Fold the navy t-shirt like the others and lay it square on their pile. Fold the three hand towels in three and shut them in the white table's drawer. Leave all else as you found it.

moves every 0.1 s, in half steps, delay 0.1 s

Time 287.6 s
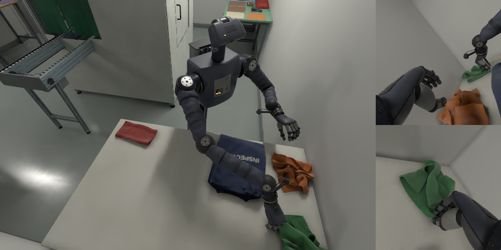C549 R594734301502600497535496406004t516535626i521553626m504555626r488557621l473556609e518676371 L633697393515564425488577563036t515479624i521428625m504428625r488428621l472425609e649709517

Ri500497499r500496500l500495500
Rt500518495i499491497m501496498r500492500l500495500
Rt502531488i498485494m501494496
Rt503540481i497480491m501492495
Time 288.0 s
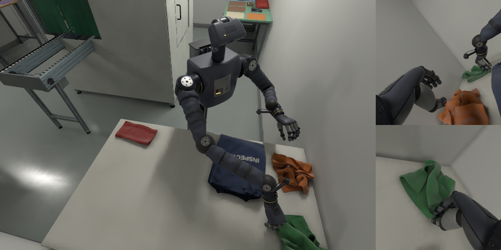C549 R594734301502600497535497406001t516535626i522551626m504551626r488550622l472550609e518676371 L633697392515564425488577563036t515479624i521428625m504428625r488428621l472425609e649709517

Rt503540480i495479490m501490494
Rt503539481i494480491m501491495
R498506499
Ri496479490m499491495
hold
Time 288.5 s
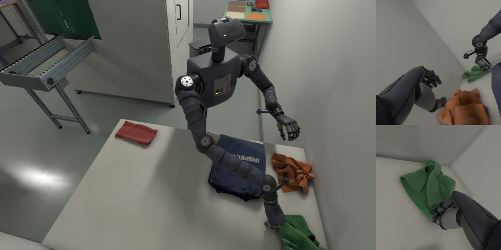C549 R594734301502600497535497407000t516537625i522551626m505551625r488547621l472549609e518676371 L633697393515564425488577563036t515479624i521428625m504428625r488428621l472425609e649709517

hold
R497502498
R496496500
R494488499
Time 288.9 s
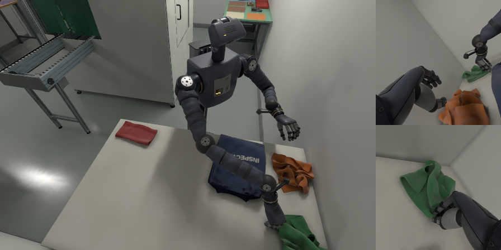C549 R594733301502600497535497407000t515537625i522551626m502550625r488547621l472549609e518676371 L633697393515564425488577563036t515479624i521428625m504428625r488428621l472425609e649709517

R494482499
R492474502497502501500
R489470503496502500500
R483464501497502498500e468484488
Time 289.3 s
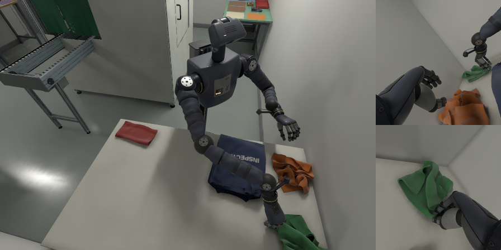C549 R592730301501600497535496406000t515537625i522551626m502550625r488547621l472549609e516675370 L633698392515564425488577563036t515479624i521428625m504428625r488428621l472425609e649709517

R478458501497504498500e463480487
R473452502497504498500
R475454503496502500500
R483468501
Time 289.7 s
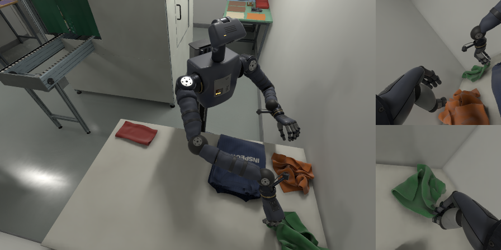C549 R588722301502600493532493406000t515537625i522552626m502550625r488547621l472549609e508672368 L633698392515564425488577563036t515479624i521428625m504428625r488428621l472425609e649709517

hold
hold
hold
hold
